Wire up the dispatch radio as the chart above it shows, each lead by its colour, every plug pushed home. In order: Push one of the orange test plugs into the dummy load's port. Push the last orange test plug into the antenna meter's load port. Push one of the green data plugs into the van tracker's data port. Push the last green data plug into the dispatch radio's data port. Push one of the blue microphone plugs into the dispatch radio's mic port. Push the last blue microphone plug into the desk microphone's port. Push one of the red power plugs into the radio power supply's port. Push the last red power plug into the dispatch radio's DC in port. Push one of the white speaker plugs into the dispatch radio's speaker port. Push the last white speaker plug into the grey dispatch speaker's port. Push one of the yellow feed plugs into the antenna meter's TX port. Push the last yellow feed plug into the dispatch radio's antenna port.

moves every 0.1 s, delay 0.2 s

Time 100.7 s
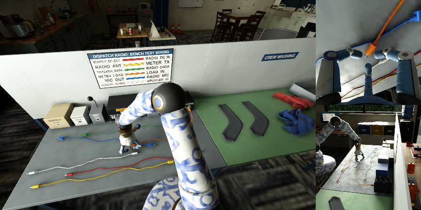C542 R460679349500600500545500411031t500476633i520512633m479512633e510558320 E490542

R500505500
R500506500
R500506500
R500500500
hold
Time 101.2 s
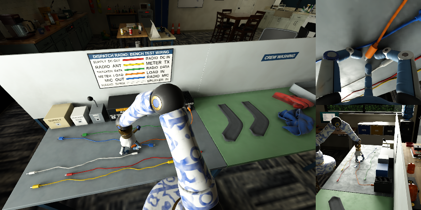C542 R460682349500600500545500411031t500476632i520512632m479512632e509559321 E490542

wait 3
Ri501501501
R501500500t500499500i502501501m499501500
R505500502t500498500i503502501
R511500505501499500500
R515500507t500499500
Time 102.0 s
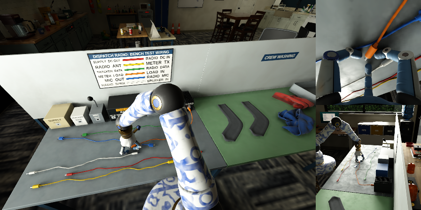C542 R461682349500600500545500411032t500476633i521512632m479512633e509559321 E490542

R515500507
R514500507i502501501
R514500507
R510500505
Rt500501500
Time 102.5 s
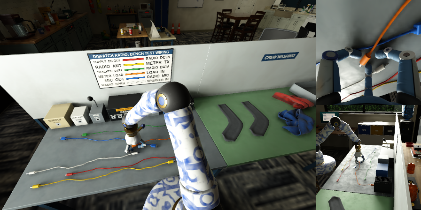C542 R468682352500600501546501411035t500474633i522513633m478513632e513558322 E490542

hold
R500500500
hold
R502500500
R503500501t500501500i500499500m501499500
R503500501t500505500i496497500m504497500
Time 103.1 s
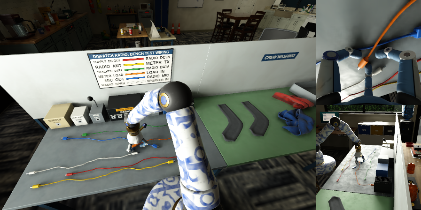C542 R469682353500600501546501411035t500475633i523513633m478513632e514558322 E490542

hold
Rt500504500i496498500m504498500
Rt500503500i495498500m504498500
Rt500503500i495498500m504498500
Rt500503500i496497500m504497500
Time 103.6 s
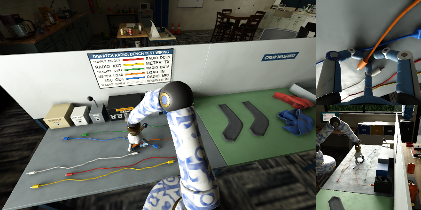C542 R470682353500600501546501411026t500479633i519511633m482510633e515558322 E490542

Rt500504500i496497500m504497500
Rt500502500i496497500m501500500
Rt500499500i495498500
Ri495498499m499500499
Ri495497499
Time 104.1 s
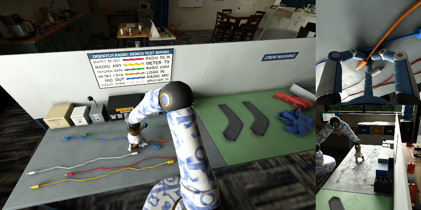C542 R470681353500600501546501411016t500483633i513507633m486508633e515558322 E490542

Ri496497500
Ri496497500
Ri496498500
Ri495498500
Ri495498500
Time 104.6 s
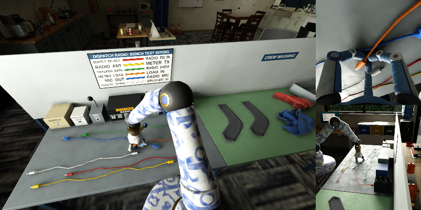C542 R470682353500600501546501411012t500482633i507504633m485508632e515558322 E490542

Ri496497500
Rt500505498i497498497m504498498
Rt500508496i494496493m509495495
Rt500511494i490494490m512493492
Rt500507497i493495494m507496496
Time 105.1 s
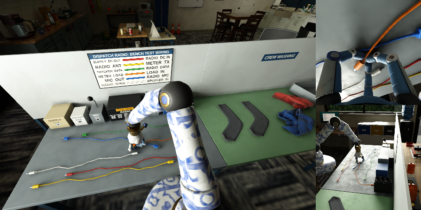C542 R470682353500600501546501411008t500482633i501501633m485508632e515558322 E490542

hold
hold
hold
Rt500506497
Rm506496497
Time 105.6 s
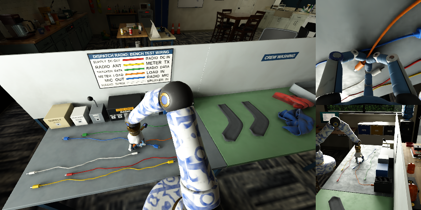C542 R470682353500600501546501411002t500486632i501501631m490506630e515558322 E490542

Ri492495494
Ri492494493m507496496
Rt500507496
Ri491494493
Ri491494492m507495495
hold
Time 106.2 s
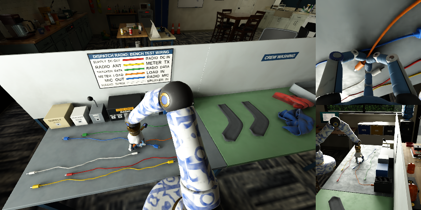C542 R470682353500600501546501411002t500486632i501501632m490506631e515558322 E490542

hold
R501489500
R501478500
R504466502500503500500
R508461506500508500500
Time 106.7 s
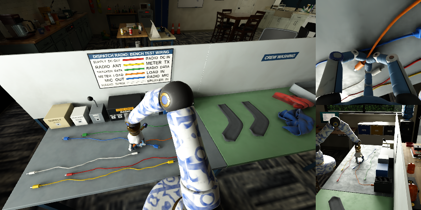C542 R470680353500600500546500411001t500486632i501501632m490506631e516557321 E490542

R519465516500517501500t500508496i490494492m508495495
R529475524499526502500t500509495i489493491m509495494
R538485532499534503500i489493490m509495493
R542491536500538503500m510494493
R545495537501540503500
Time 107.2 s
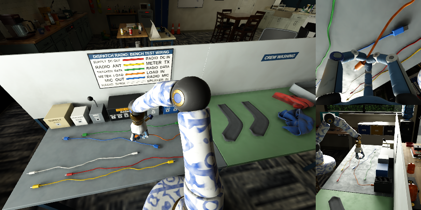C542 R478664360498600501524501403001t500487632i501501632m490506631e524549315 E490542

R546497537501541503500
R545499537502541503500
R545500537502541502500
R544501537503540502500
R542504536503538502500
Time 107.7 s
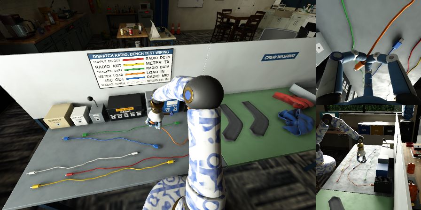C542 R500661379494600505454502411001t500487632i501501632m491505631e531550316 E490542

R536507533503533501500
R528510528502526501500
R517511522502517500500e496512513
R510513517501510500500e495512512
R503516514501505500500
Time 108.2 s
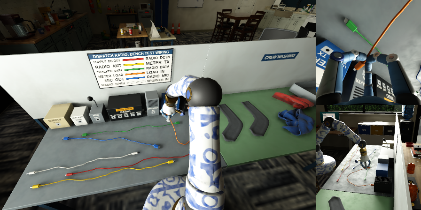C542 R519664397496599512410502456001t500487632i501501632m491505631e534556323 E490542

R501519513
R499519512
R498516511
R499509506
R499503502
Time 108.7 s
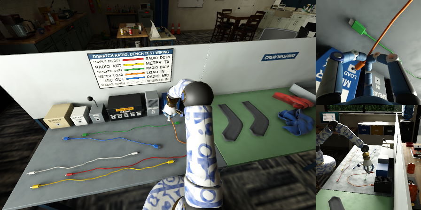C542 R522672405498599513406502465001t500487632i501501632m491505631e532563331 E490542

R500500500
hold
hold
R500499502501498500500
R501499505501496500500
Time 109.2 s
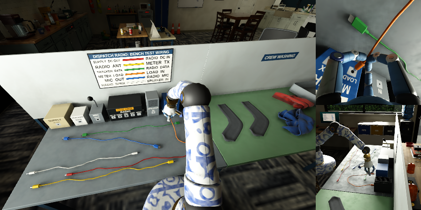C542 R521675407498599513407503465001t500487632i501501632m491505631e532565333 E490542

hold
R501500502
hold
hold
R500499501500499500500
R500498502
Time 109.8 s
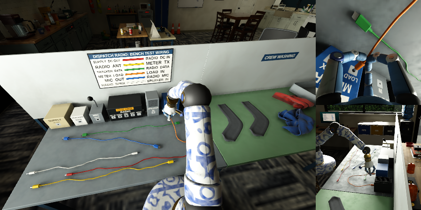C542 R521675408497599514408503461001t500487632i501501632m491505631e533566333 E490542

R499499503499499499500
R499501504
R498502505
R498501504
R498501504
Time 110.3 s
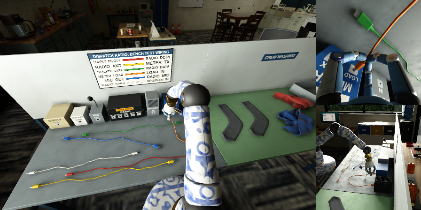C542 R521674409498599513408503460001t500487632i501501632m491505631e532567334 E490542

R498501504
R499499505
R500496504
R500495503
R500495503
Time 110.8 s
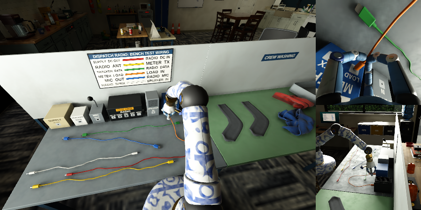C542 R520675411498599513408503460001t500487632i501501632m491505631e532569335 E490542

R500496503
hold
hold
hold
R499499502502500501500t500512493i485491487m513493490
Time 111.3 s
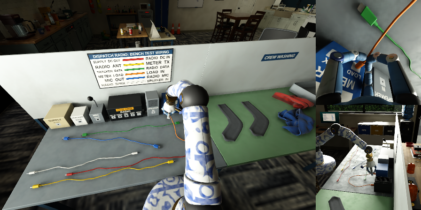C542 R521674412498599513408503460001t500487632i501501632m491506631e532569335 E490542

R498499502506500501500t500512492i485490485m513492489
R498499503507500501500t500512492i484490485
R498499504505500501500t500512492m514492489
R499499506
R499499508
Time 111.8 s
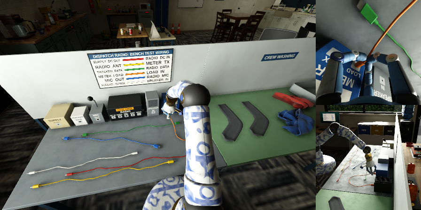C542 R520674413497598519408505460001t500487632i501502632m491506631e532567334 E490542

R499499508501500500500
R498499508
R498498508
R498498510
R498498511
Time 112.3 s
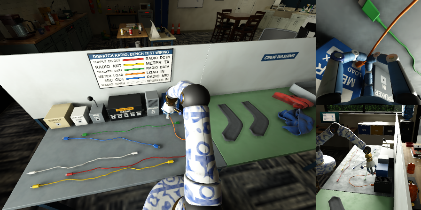C542 R519674414496598520408505461001t500488632i501502632m491506631e532567334 E490542

R498497512
R500501501500500500500
R499500501
Rm513491488
hold
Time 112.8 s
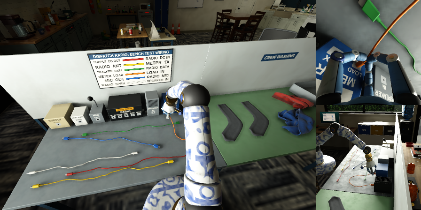C542 R520674414496598521408505461000t500488632i501502632m492506631e532567335 E490542

hold
hold
R500498501501499500500m513492489
R500498499t500507494i491494490m508495492
Rt500498498i505502497m498500498
Rt500492500i515508500m491504501
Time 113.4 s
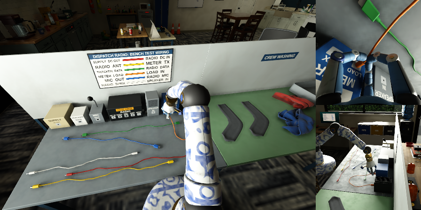C542 R520674413496598520408505460000t500488632i501502632m492505631e532567334 E490542

R500499498t500492501i518509501m491505502
R500499497t500493501i517508502
R500499496t500498500i507504501
R500499495i501501500
R500498494t500501500i499499500
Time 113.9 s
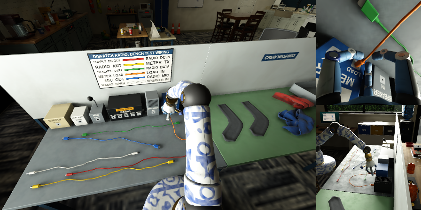C542 R520673413496598521409505460021t500480632i515509632m484509632e533566333 E490542

R500496494
R500490494
R500484493t500497500i502501500m497502500
R501483489499500500500
R502485485497500500500
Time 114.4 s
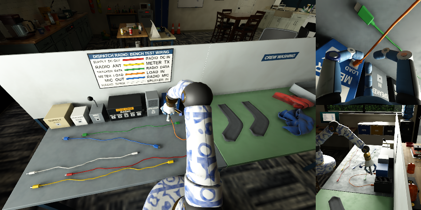C542 R520672410496598521408505460026t500479632i519510632m482510632e533563331 E490542

R504482478494500499500
R505478472492500499500
R504478473493500499500
R503483479494499499500
R502491489
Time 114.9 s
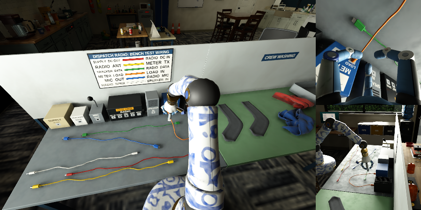C542 R521663402497599516408504460031t500476633i521511632m479512633e534556323 E490542

R501497496
hold
hold
hold
B500504500
B500511500
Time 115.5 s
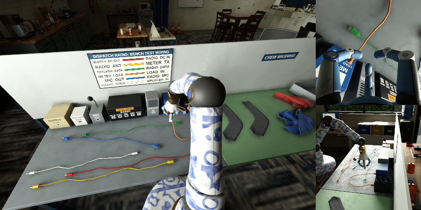C542 R522657395498600509409502459032t500476633i521511632m479512633e534552320 E490542

B499520500
B499528500
B500536500
B500542501
B499547501
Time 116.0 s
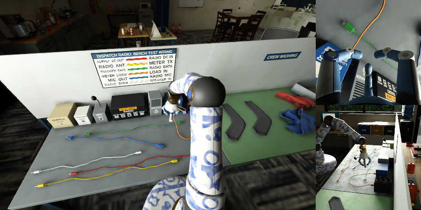C542 R522657395498600509409502459032t500476633i521511632m479512633e534552320 E490542

B499551501
B500554500
B500555500
B499555500
B499554501
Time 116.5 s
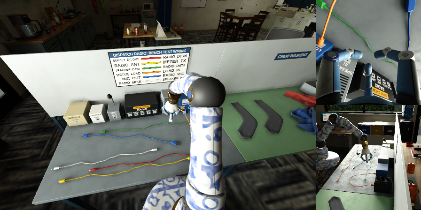C542 R522657395498600509409502459032t500476633i521512632m479512633e534552320 E490542

B499552501
B500548501
B500543500
B500537500
B499529500
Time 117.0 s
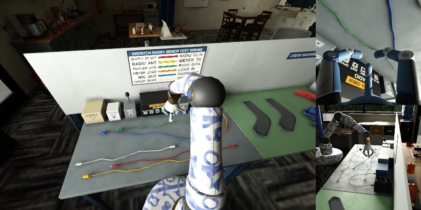C542 R522657395498600509409502459032t500476633i521512632m479512633e535552320 E490542

B499521500
B500513500
hold
hold
hold
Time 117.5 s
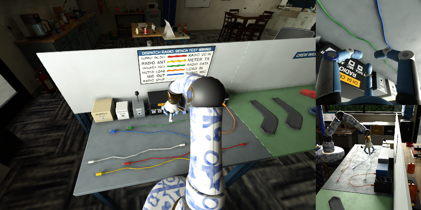C542 R522657395498600509409502459032t500476633i521512632m479512633e534552320 E490542

hold
hold
hold
R499500500500499500500
R490499499500495500500t500499500i501501500m499500500
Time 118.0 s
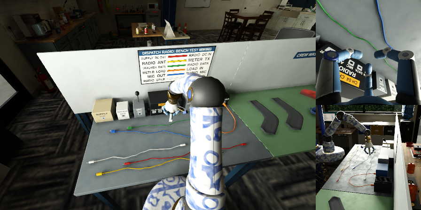C542 R522657395498600509409502459032t500476633i521511632m479512633e534552320 E490542

R479499498499489500500
R465499498499481499500t500499500
R452499497499474499500
R444499497498469499500
R440500496498467499500
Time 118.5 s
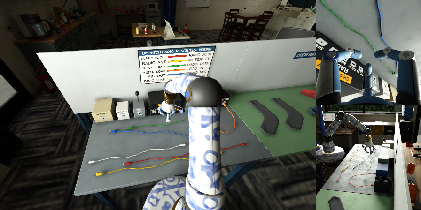C542 R517657394497600508414502450033t500475632i521512632m479512633e532553321 E490542

R438504497498466498500
R438507496499466498500
R439511496499467499500
R441515496499468499500
R443518497500469498500
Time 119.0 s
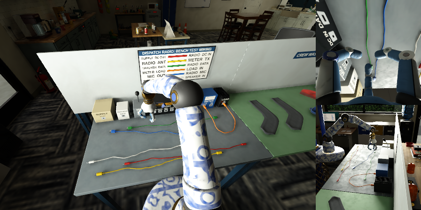C542 R483659391498600502461501408034t500475632i522512632m478512633e522560327 E490542

R448520497500471499500
R461521497500479499500
R475522499500486500500
R488522499
R496520500
